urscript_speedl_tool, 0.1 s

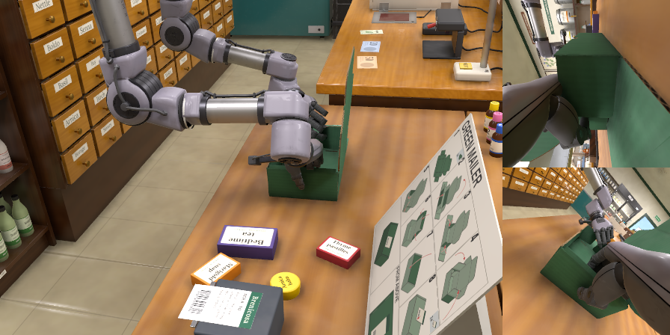R 72 618 1018, 14 97 20, 15 -22 96, 14, tips 15 33 123, 22 63 124, 5 61 124, -12 43 58, -28 39 52. L 161 622 1228, 76 49 -42, 28 34 90, 0, tips 11 -36 109, 21 -48 109, 5 -45 63, -12 -43 55, -28 -40 51. Base. Camera 1504, -3 49 87, 100 6 0

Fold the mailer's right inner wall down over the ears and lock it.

speedl(in_tool([-0.001, -0.003, -0.011, -0.64, -0.06, 0.07]), a=5) # right
rq_move(254) # right
set_thumb([0.002, 0.019, -0.011]) # right
set_index([0.000, 0.000, 0.000]) # right
set_middle([0.000, -0.012, -0.001]) # right
set_ring([-0.001, 0.010, -0.013]) # right
set_little([0.000, 0.000, 0.000]) # right
speedl(in_tool([0.000, 0.000, 0.000, 0.00, 0.00, 0.00]), a=5) # left
rq_move(255) # left
set_thumb([0.000, 0.000, 0.000]) # left
set_index([0.000, 0.000, 0.000]) # left
set_middle([0.000, 0.000, 0.000]) # left
set_ring([0.000, 0.000, 0.000]) # left
set_little([0.000, 0.000, 0.000]) # left
set_base([0.000, 0.000, 0.00])
